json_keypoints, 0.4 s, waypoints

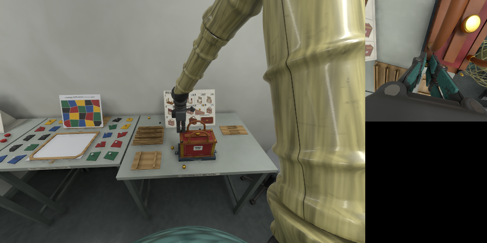R 686 -161 171, 1 -1 -100, -98 20 -1, 11. Base. Camera 134 -23 649, 78 -21 -59, -26 -97 0
{"arm": {"points": [684.8, -159.6, 291.3, 701.0, -164.2, 171.5, 670.5, -157.8, 171.1]}, "base": [0.0, 0.0, 0.000]}

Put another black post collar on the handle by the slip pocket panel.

{"arm": {"points": [684.9, -159.7, 292.1, 711.4, -166.4, 172.4, 660.5, -155.8, 171.8]}, "base": [0.1, 0.1, 0.000]}
